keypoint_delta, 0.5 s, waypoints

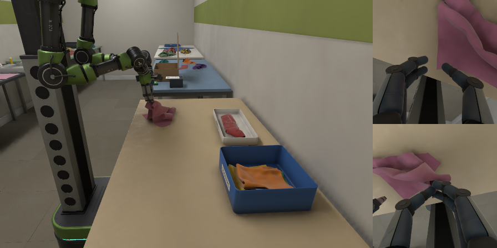R -185 376 1164, 16 99 -1, -9 1 -100, 0, tips 0 -7 145, 12 4 147, -12 4 146. L -215 431 1358, 1 100 0, 38 0 -93, 27, tips 0 22 146, 12 -21 147, -12 -22 146. Base. Camera 524, 0 40 91, 100 0 0

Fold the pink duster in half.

R503514482499501506498501497t500528483i500477487m500479488 L483538466501499495491499500t500500500i500499500m500499500 B500500500
